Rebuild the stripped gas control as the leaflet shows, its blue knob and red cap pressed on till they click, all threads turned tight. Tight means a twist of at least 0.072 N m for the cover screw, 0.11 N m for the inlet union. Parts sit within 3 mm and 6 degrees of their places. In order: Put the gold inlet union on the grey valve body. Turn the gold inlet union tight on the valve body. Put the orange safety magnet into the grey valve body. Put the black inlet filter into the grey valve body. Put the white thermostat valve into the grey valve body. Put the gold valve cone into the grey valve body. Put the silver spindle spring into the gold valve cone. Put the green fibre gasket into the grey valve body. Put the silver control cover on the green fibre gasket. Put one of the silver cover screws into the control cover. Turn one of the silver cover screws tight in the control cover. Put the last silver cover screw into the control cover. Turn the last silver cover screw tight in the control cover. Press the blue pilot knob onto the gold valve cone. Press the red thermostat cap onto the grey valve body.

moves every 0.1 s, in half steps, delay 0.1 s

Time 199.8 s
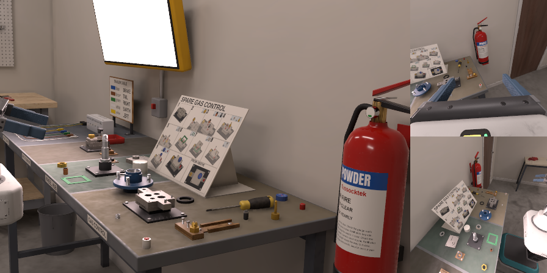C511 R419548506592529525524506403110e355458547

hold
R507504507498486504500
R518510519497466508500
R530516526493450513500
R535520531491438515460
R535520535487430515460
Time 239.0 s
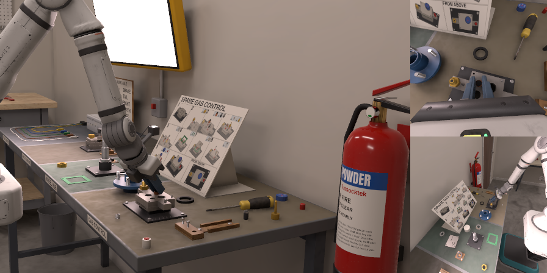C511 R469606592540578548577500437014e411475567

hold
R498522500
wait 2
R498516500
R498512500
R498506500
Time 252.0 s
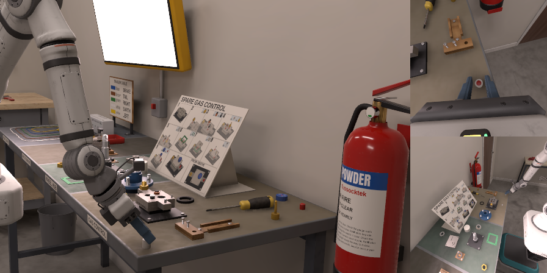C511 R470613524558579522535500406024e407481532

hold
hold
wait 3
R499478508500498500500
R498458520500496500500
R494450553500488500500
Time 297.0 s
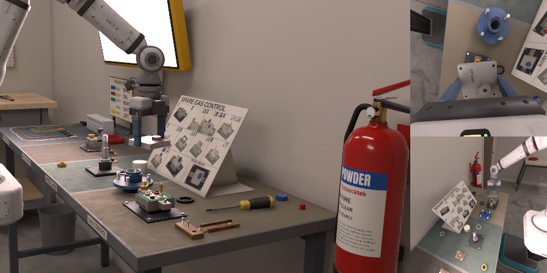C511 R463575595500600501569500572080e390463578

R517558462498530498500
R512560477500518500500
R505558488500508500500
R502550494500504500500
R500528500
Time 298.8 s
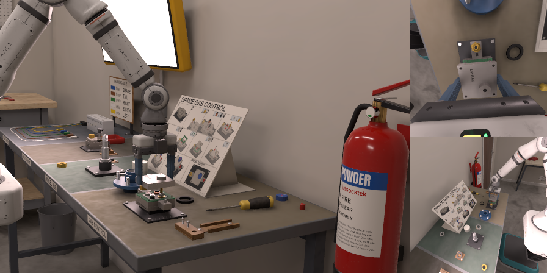C511 R467599585501600499586500551080e406472578

R500518500
hold
hold
hold
hold
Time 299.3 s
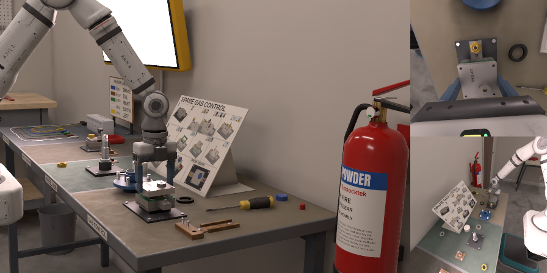C511 R467603585501600499586500551080e408473578

R500512500
R498522500
R500518500
hold
hold
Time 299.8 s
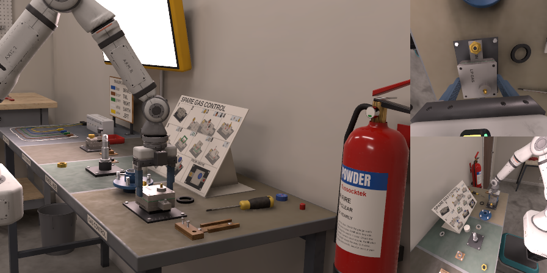C511 R467606585500600499586500551080e410475578

R500498500500500500500
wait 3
R500500500500500500510
R500500500500500500505
hold
hold
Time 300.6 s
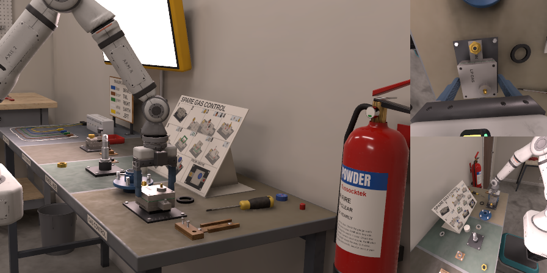C511 R467606585501600499586500551090e410475578

hold
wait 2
R500492500
R500478498500498500500
R505452490500488500500
R512434479500472500500
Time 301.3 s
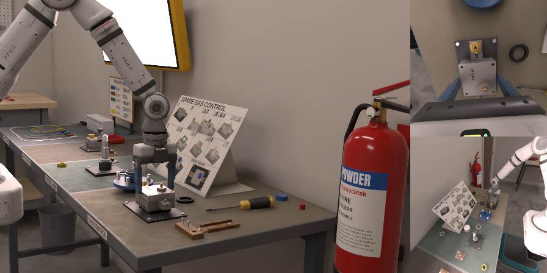C511 R468603585500600499585500552085e409474578

R526440456500440500500
R541458436500412500460
R548478426500398500460
R548494426500396500460
R548504426500396500460
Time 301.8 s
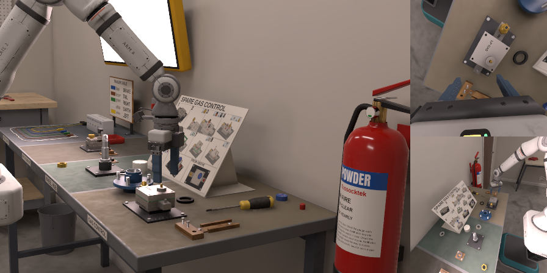C511 R477591570501600500531500595078e406471571

R546512428498398500460
R539528437498410500460
R530544451498428500462
R520552470500456500500
R509550485500480500500
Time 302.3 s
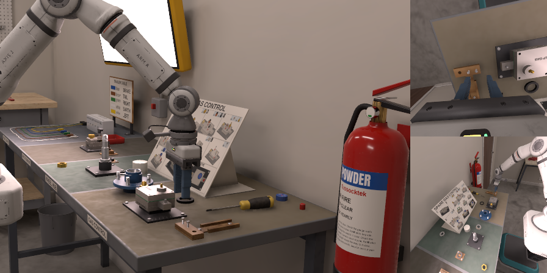C511 R487599554500600500454499589033e416479563

R502530496
R500510500
hold
hold
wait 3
R498518502
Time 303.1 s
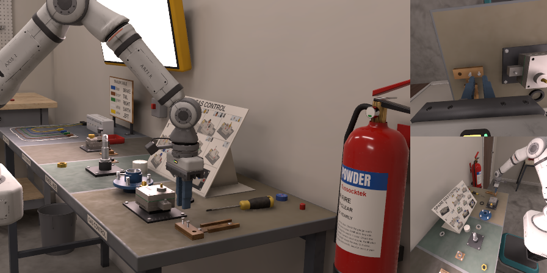C511 R488604553500600500450499586017e420483561

R498534502500498498500
R500540502
R500532500
R498518500
hold
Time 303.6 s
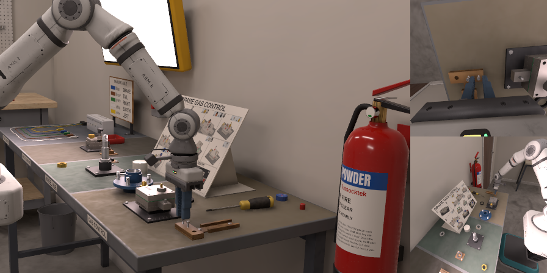C511 R488611553500600500449500586017e424487561

hold
hold
hold
R500500500498500500483
hold
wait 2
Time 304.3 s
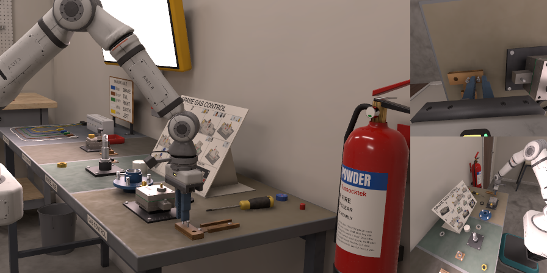C511 R487612553500600499449501586009e424487562

hold
hold
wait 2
R500482500
R500462502500496500500
R503452516500476500500
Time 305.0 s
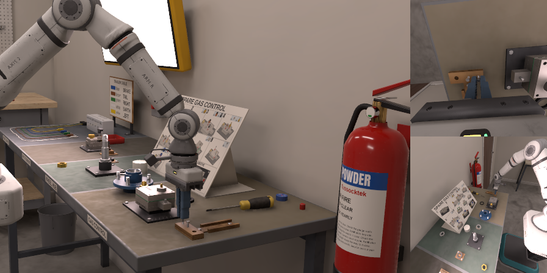C511 R488610553500600499449501586008e423486562

R509454531500450500500
R514462547500426500500
R515470555500408500500
R513474559500402500500
R509476559500402500500
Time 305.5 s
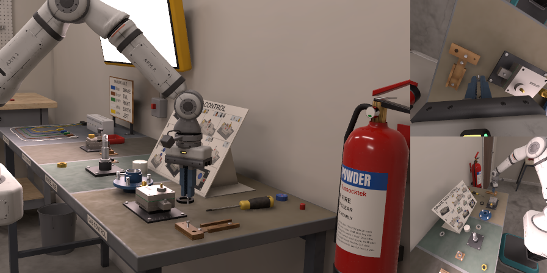C511 R490599564500600500408501540008e419482567

R497480560500400500500
R487484559500400500500
R474486556502402500500
R465488557502402500500
R454490556500400498500
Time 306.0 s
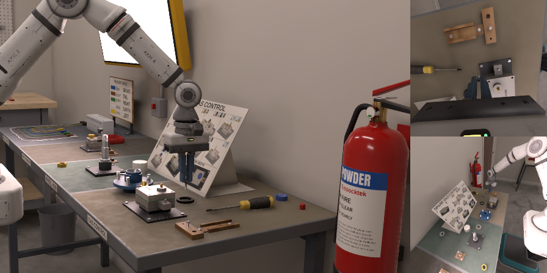C511 R488594580500600501413500450008e416479574

R446492555500400498500
R440494555500402500500
R442496553500406502500
R453508540500428502500
R470520525502454500500
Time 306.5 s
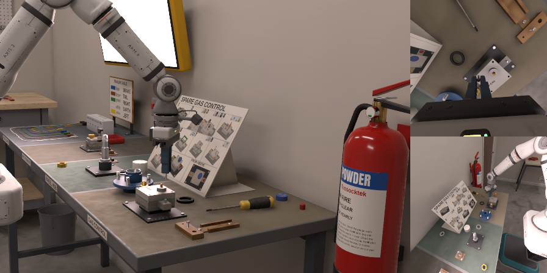C511 R473593595500600500485500401008e407473581

R487516511502476500500
hold
hold
hold
R500500500
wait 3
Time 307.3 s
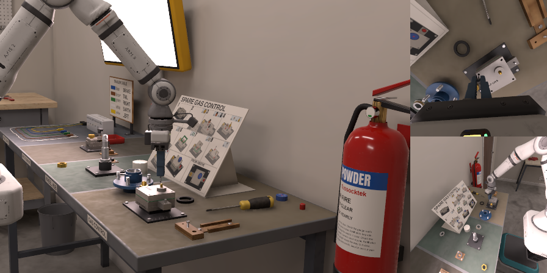C511 R470596597500600501500501400008e406473582

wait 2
R500502498
R500506498
R500512500
R500514500
R500510500
hold
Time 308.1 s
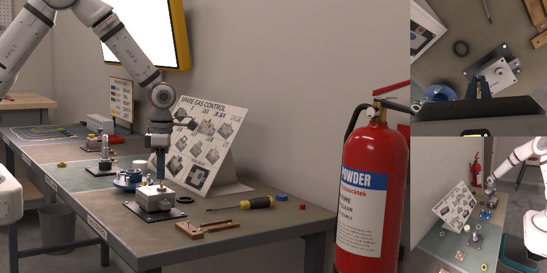C511 R470598597500600501500501400008e407473583

hold
hold
R500508500
R500516500
R500520500
R500516500
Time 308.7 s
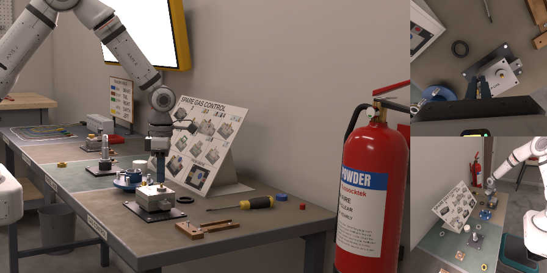C511 R471601597500600501500501400008e409474583

R500510500
hold
hold
R500502498498550500500
R500502498498600500500
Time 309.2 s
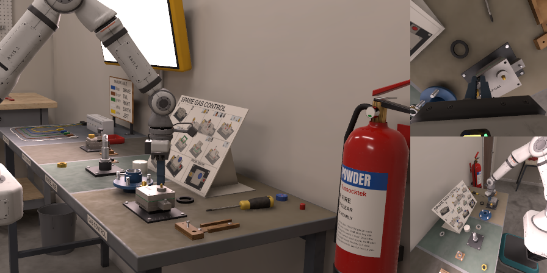C511 R470603597500600501496501400008e410475583

R500502500498618500500
R500502500498620502500
R500502500500620502500
R500502500500622500500
R500502500500622500500
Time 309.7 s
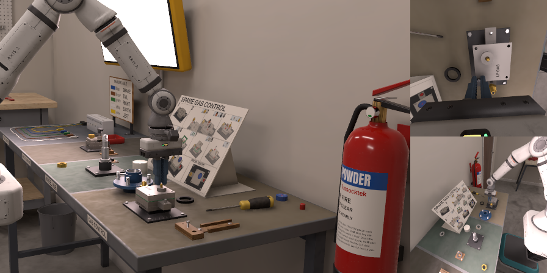C511 R470603597500600500409500458008e410476584

R500500502500620500500
R500502502500620500500
R502502502502622500500
R502500502502622500500
R502500502502620500500
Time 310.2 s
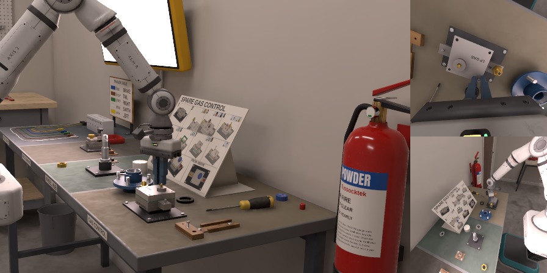C511 R470603597500600500423500564008e410475584

R502500502500620500500
R502502500500622500500
R502502500502622500500
R502502500502620500500
R502502500500620500500
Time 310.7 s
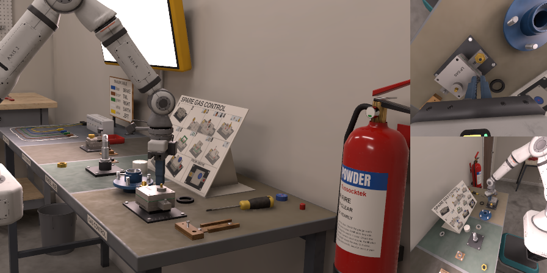C511 R470603597500600500525500597008e410475584

R502500500500620500500
R502502498500622500500
R502502498500622500500
R502500498500620500500
R502500498500618500500
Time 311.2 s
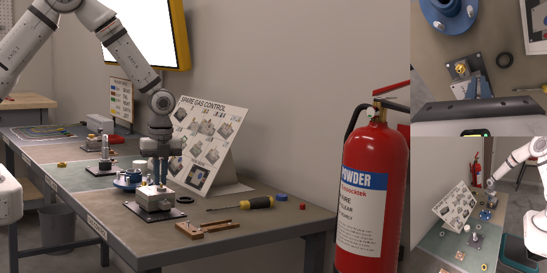C511 R470603597500600500598500519008e410475584

R502500498500620500500
R500502498500620500500
R500500498500620500500
R500500498500612502500
R500500498500570502500
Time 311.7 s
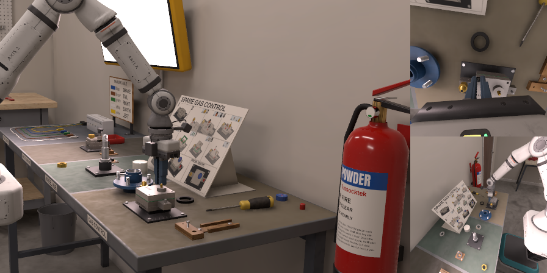C511 R470603597500600500560500420008e410475584

R500500498500524500500
hold
R500500498500500500500
R500500498500492500510
R500500498500450500507
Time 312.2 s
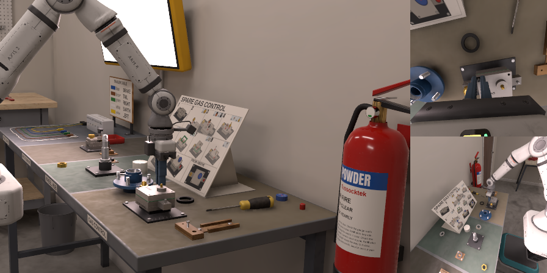C511 R470603597500600500543500410008e410476584

R500500498500404500500
R500500500500384500500
R500500502500380498500
R500500500500380498500
R500500500500380500500
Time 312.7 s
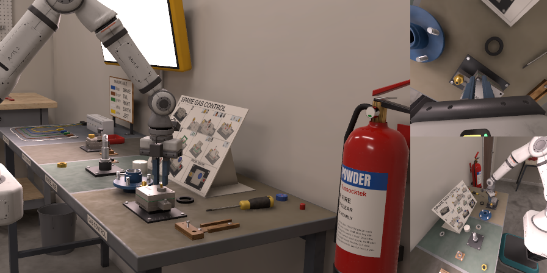C511 R471603597500600500598500480015e410476584

R500500500498380500500
R500500500500380500500
R498498500500380500500
R500498500500380500500
R500500500500380500500
